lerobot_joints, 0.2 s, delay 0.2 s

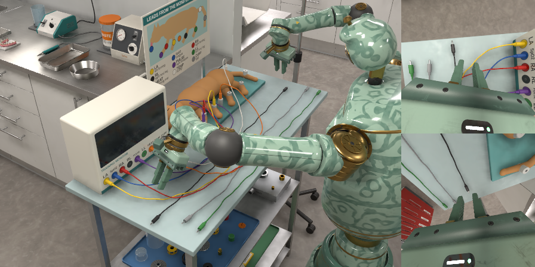R joints 130 50 -126 96 -120 104 -76, 519 -381 130, 5 -30 -95, 99 -12 9, 21. L joints 122 47 -128 95 -136 102 -93, 546 405 85, 15 52 -84, 95 -32 -3, 22. Torso joints 311. Base. Camera -141 1184 1003, 46 -67 -58, -83 -55 -2
{"right_j1.pos": 129.9, "right_j2.pos": 50.3, "right_j3.pos": -126.4, "right_j4.pos": 95.8, "right_j5.pos": -119.9, "right_j6.pos": 104.3, "right_j7.pos": -75.8, "right_grip.pos": 19, "left_j1.pos": 121.6, "left_j2.pos": 46.8, "left_j3.pos": -127.7, "left_j4.pos": 95.4, "left_j5.pos": -136.3, "left_j6.pos": 102.0, "left_j7.pos": -93.2, "left_grip.pos": 20, "t1.pos": 311.3, "forward.pos": 0.0, "left.pos": 0.0, "turn_left.pos": 0.0}

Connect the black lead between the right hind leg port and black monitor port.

{"right_j1.pos": 124.1, "right_j2.pos": 48.1, "right_j3.pos": -131.5, "right_j4.pos": 95.5, "right_j5.pos": -133.8, "right_j6.pos": 107.5, "right_j7.pos": -79.9, "right_grip.pos": 19, "left_j1.pos": 120.4, "left_j2.pos": 49.4, "left_j3.pos": -129.7, "left_j4.pos": 91.9, "left_j5.pos": -136.6, "left_j6.pos": 106.5, "left_j7.pos": -86.5, "left_grip.pos": 20, "t1.pos": 311.3, "forward.pos": 0.1, "left.pos": 0.0, "turn_left.pos": 0.0}
